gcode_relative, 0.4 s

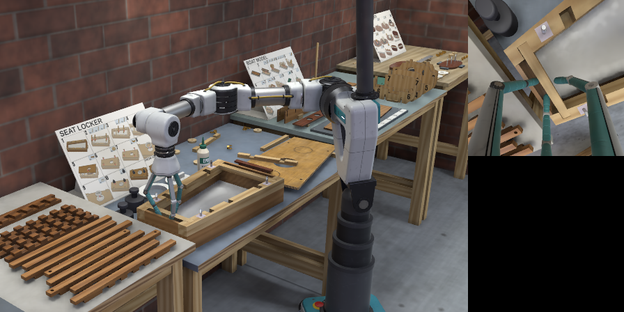R 645 84 86, -1 -1 -100, -97 25 1, 38, tips 0 -25 199, 23 13 200, -20 13 199. Base. Camera 700 1793 971, -14 -92 -37, -99 15 1

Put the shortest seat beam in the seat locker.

G91 G1 X-0.3 Y-0.4 Z5.4 A0.0 B0.0 C0.0 S43.2
M100 (thumb) 0.0 -1.0 0.1
M100 (index) -1.7 -1.2 -1.2
M100 (middle) -1.4 -0.6 0.4
